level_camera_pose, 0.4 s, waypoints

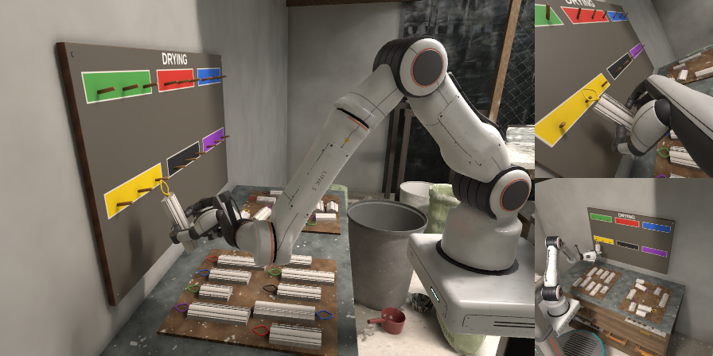R -227 367 738, -94 30 16, 13 -12 98, 26, tips 23 34 155, 24 97 156, 9 64 89, -14 61 79, -31 59 72. Base. Camera 1382, 0 32 95, 100 1 0
R443592434406530516513488598026t500500500i500500500m500500500r500500500l500500500 B500500500

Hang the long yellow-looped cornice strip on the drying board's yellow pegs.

R429594418402501519519499598011t501510497i501491497l501500500
